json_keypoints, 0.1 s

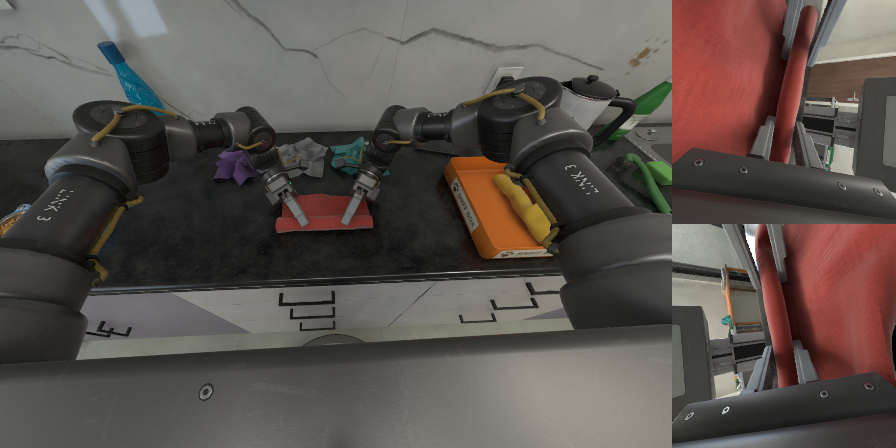R 462 -48 31, -71 50 -50, 57 -1 -82, 26. L 464 63 31, -71 -50 -49, -57 0 82, 26. Base. Head -3 56. Camera 121 -4 522, 56 -3 -83, -5 -100 0
{"right": {"points": [547.7, -107.4, 91.1, 449.3, -47.6, 50.1, 475.7, -47.8, 12.3]}, "left": {"points": [549.5, 123.4, 89.9, 451.0, 63.1, 50.0, 477.2, 63.0, 12.1]}, "base": [0.0, 0.0, 0.000], "head": [-0.054, 0.979]}

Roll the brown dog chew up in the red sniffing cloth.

{"right": {"points": [553.0, -107.3, 84.1, 452.4, -47.7, 49.9, 473.7, -47.7, 13.4]}, "left": {"points": [555.4, 123.4, 82.6, 455.0, 63.1, 48.9, 476.3, 63.2, 12.1]}}
